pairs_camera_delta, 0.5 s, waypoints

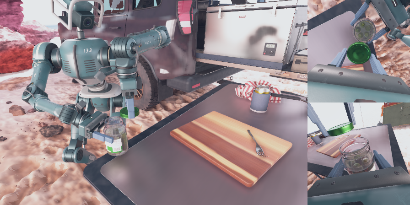R -134 108 662, 93 29 -22, -33 41 -85, 80. L -82 25 636, 3 91 41, -23 -39 89, 68. Camera 464, -4 -91 -41

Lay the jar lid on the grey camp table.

R: position x=+0 y=-2 z=+0 rotation rx=-0.1 ry=+0.1 rz=-0.2 grip=-10 | L: position x=+106 y=+23 z=+26 rotation rx=+1.5 ry=+46.0 rz=+20.1 grip=-10
